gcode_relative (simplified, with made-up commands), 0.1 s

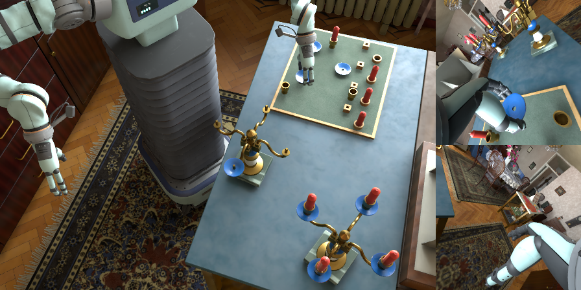R 359 -470 337, 0 0 -100, 90 -43 1, 81, tips 12 -8 104, 17 86 105, 4 87 105. L 372 327 138, 1 1 -100, -92 39 -1, 52, tips 13 -7 104, 20 -71 105, 5 -72 105. Base. Camera 986 -366 1258, -44 24 -87, 57 82 -6

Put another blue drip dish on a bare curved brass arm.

T2 G91 G1 X-3.6 Y-21.8 Z7.6 A0.2 B0.0 C-1.5 S37.7
